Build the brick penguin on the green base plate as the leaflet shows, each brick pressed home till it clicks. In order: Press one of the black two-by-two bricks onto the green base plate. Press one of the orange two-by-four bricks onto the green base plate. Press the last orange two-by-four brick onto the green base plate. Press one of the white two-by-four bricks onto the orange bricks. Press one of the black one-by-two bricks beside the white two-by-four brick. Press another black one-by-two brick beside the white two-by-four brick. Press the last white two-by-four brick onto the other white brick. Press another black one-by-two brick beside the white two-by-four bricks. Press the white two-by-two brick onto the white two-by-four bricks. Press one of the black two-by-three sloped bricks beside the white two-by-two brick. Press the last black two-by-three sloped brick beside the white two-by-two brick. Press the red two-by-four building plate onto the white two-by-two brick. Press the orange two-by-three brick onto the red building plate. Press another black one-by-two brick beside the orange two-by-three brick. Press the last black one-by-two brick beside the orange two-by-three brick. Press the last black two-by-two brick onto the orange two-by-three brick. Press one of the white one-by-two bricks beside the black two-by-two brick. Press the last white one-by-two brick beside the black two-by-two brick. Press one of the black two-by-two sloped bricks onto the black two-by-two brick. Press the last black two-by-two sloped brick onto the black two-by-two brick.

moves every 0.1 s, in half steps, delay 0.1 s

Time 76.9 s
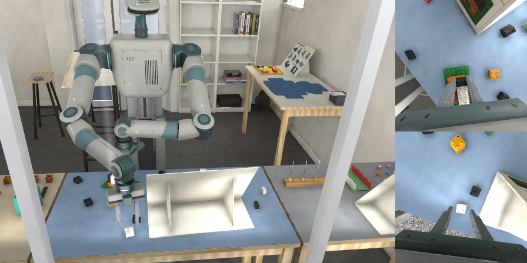C527 R441727485501600500593499536052e381644545 L426724555500600499471500404031e509658572

hold
hold
L501512503
L501504503
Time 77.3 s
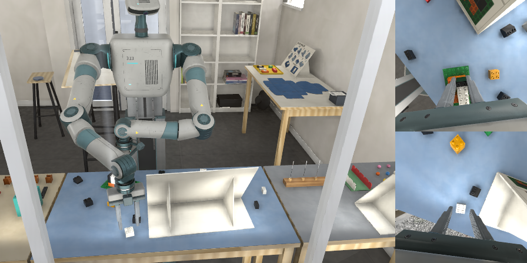C527 R441727485501600500593499536052e382644545 L426725555500600500471500404031e509659572

L501502503
hold
hold
R500512504 L501502503500500500518
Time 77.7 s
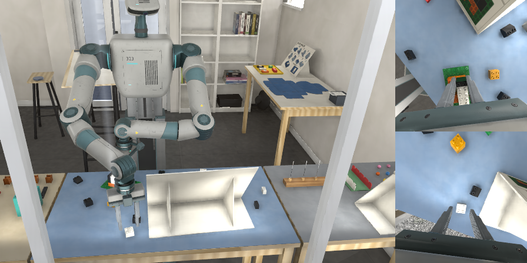C527 R441727484501600500593499536052e381644545 L426725555500600500471500404031e509659572

R498530504499500502500
R499542506
R498538504 L499494502
R500528504 L499474502500504500500
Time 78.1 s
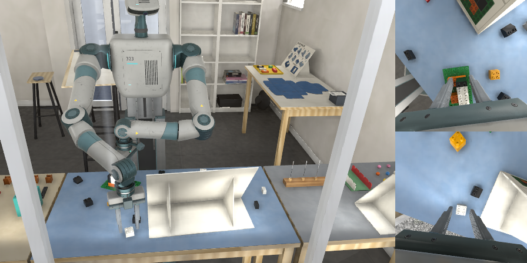C527 R441731485500600500593500536052e383646545 L426725555500600500471500404049e509659572

R500518504500500500488 L505452504500508500500
L531440503500522500500e533458484
R499500502500500500460 L565442503500534500500e564452489
R499496502500500500460 L595460504500544500500e593454503
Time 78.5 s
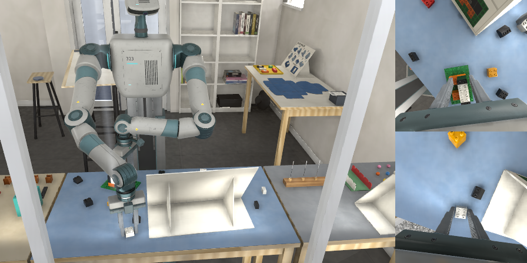C527 R441735485500600500593500536040e385648546 L427719555500600500466500406049e510655570

L614480505502546501503e608466518
L623496505503546499500e612472529
L625506506501546498500e615474537
L625510506501548498500e612472544
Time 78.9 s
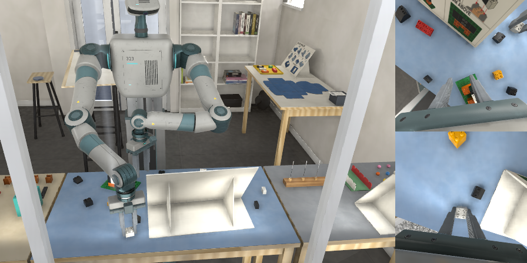C527 R441735485500600500593500536031e385647546 L446714555500600500442500418052e529648572

R498494504 L625512506500548500500e609470550
R498476504 L625512506500546500500
R497454507500496500500 L625512506501546498500
R478434519500486500500 L623512505501546498500
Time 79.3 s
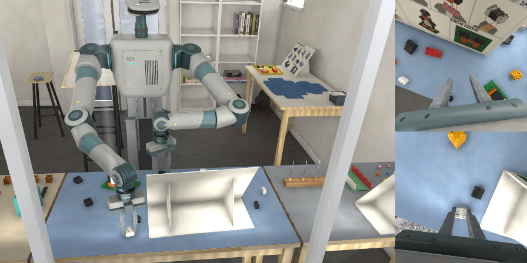C527 R441734485500600500593500536031e384647546 L468716556500600500421499439052e549643581

R458428538500478500500 L623512505501548498500
R433438560500472500500 L623510505500548500500
R421452578503468499500 L623510505501548498500e579464569
R416466594504468500500 L621512504501546498500e571464567
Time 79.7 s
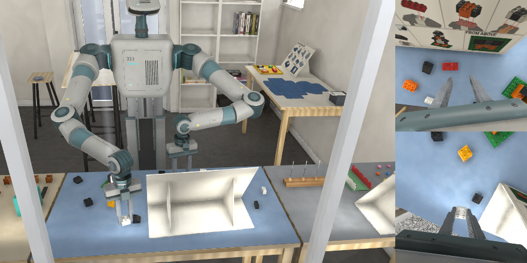C527 R436723490500600499589501546031e369644544 L490718556500600500407500464052e566638593

R420472604504468500500 L617514504501546498500e561468565
R430476611504468502500 L606520504500546500500e550476560
R438476617502468501500 L591524504498546499500
R449478622504468502500 L565528503498548499500
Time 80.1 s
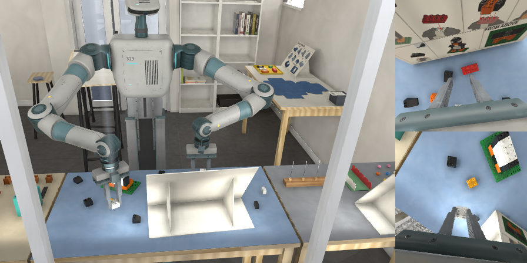C527 R422717507500600499578501562031e346643547 L511721557500600501400500492052e577632606

R459476624504468500500 L543528502499544497500
R471476627504466500500 L521520503501532498500
R482478628503466499500
R492486628502468501500
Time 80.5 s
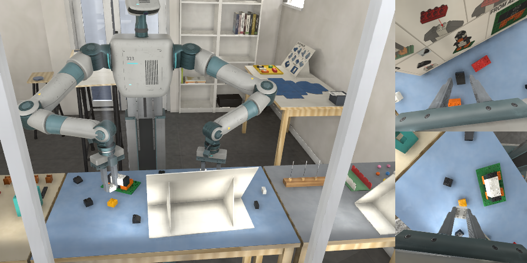C527 R414713528500600499564501577031e333642552 L521726557500600500402500518052e581632610

R503494624502468501500 L499498502
R509506612504468502500
R511514593504468502500
R510522566502468501500
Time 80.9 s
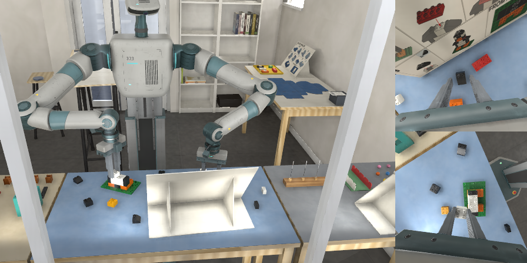C527 R414712549500600499548501588031e329644554 L521727557500600500402500520052e581632610

R507524543502470501500
R504518521501478498500
R500508509
hold
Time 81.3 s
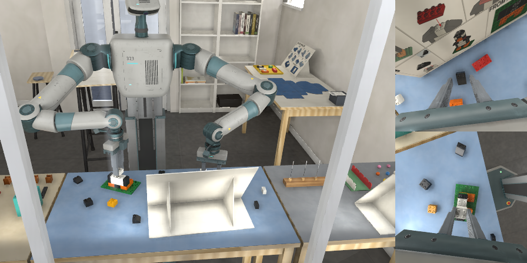C527 R416716558499600500531500595031e331647555 L521727557500600500402500520052e581632610

R499498502500500500500
R499498502
hold
hold
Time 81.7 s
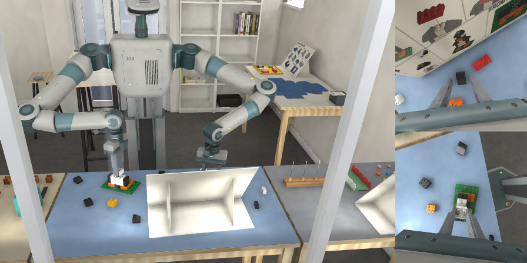C527 R416716558500600500530500595031e331647555 L521727557500600500402500520052e581632610

R497500501 L497498501
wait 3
R495504502
R492508503
R492512503
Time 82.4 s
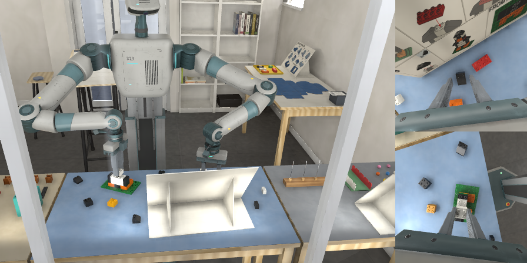C527 R415716558500600500530500595031e331648555 L521727557500600500402500520052e581632610

R495510502 L497498503
R497508503
R498506504
R497504503
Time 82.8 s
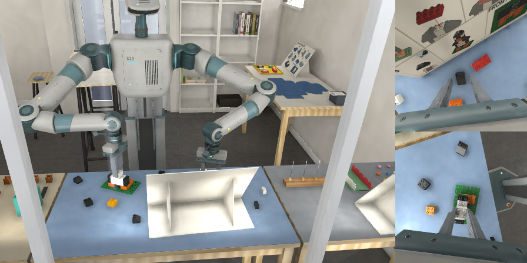C527 R415718558500600500530500595031e330648556 L521727557500600500402500520052e581632610

hold
R498500499
hold
R503502499
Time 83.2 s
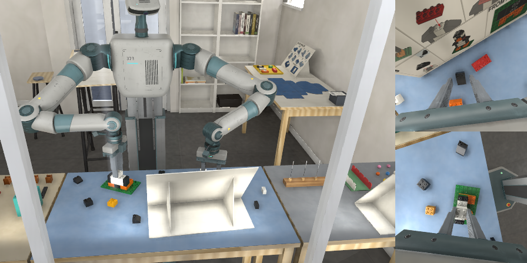C527 R415719558500600500530500595031e330649556 L521727557500600500402500520052e581632610

R504502502
R502502505
R499504506
R498510505
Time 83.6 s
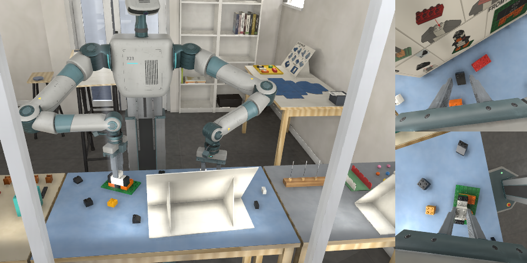C527 R415719558500600500530500595031e330649556 L521727557500600500402500520052e581632610

R497516503 L499498502
R497522503
R497522503
hold
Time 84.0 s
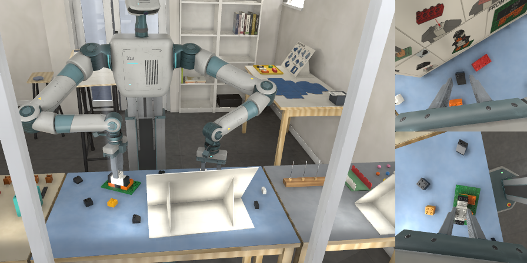C527 R415720558500600500530500595031e330649556 L521727557500600500402500520052e581632610

hold
R497512503
R497504503
R497502503
hold
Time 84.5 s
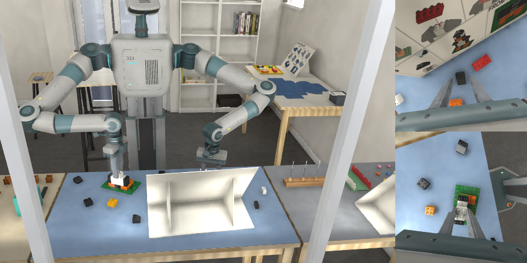C527 R415720558500600500530500595031e330649556 L521727557500600500402500520052e580632610

hold
R497502503500500500518 L499514502497498501500
L500532500497496501500
L502542501
